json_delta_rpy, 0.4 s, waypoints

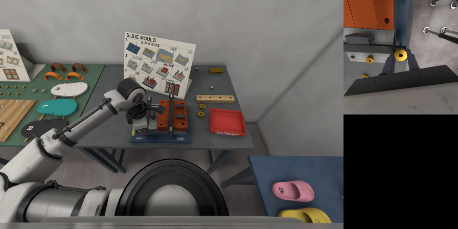R 538 123 89, 0 1 -100, -96 -27 0, 31. Base. Head 0 54. Camera 243 0 608, 58 0 -81, 0 -100 0

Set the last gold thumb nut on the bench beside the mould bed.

{"arm": {"position": {"x": 0.0, "y": 0.1, "z": 16.7}, "rotation": {"roll": -0.1, "pitch": -0.1, "yaw": 0.3}, "grip": 0.00}, "base": {"forward": -0.1, "left": 0.2, "turn_left": 0.0}, "head": {"pan": -0.1, "tilt": 0.0}}
